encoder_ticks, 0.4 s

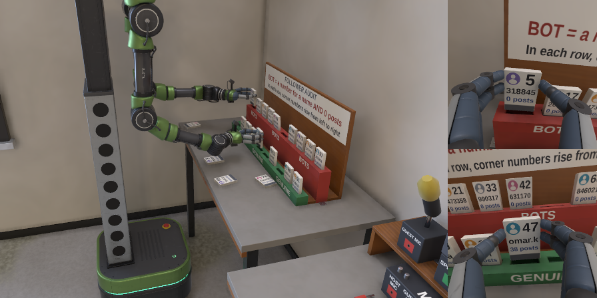R joints 1 -11 79 112 -46 -32, 573 -157 115, 100 0 0, 0 -100 2, 53, tips 0 -35 145, 12 35 147, -12 35 146. L joints 3 -4 90 94 -43 -5, 657 164 212, 100 -1 -1, -1 -100 0, 53, tips 0 34 145, 12 -36 146, -12 -35 147. Torso joints 712. Base. Camera -63 -1709 824, 26 87 -43, 96 -28 1
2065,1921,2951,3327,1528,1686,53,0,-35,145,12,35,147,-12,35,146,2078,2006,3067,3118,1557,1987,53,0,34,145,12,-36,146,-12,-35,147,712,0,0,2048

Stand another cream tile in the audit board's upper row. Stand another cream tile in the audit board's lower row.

2058,1930,2936,3337,1532,1682,38,0,-20,142,12,23,145,-12,22,144,2072,2016,3047,3129,1566,1968,37,0,20,142,12,-22,144,-12,-22,144,712,0,0,2048
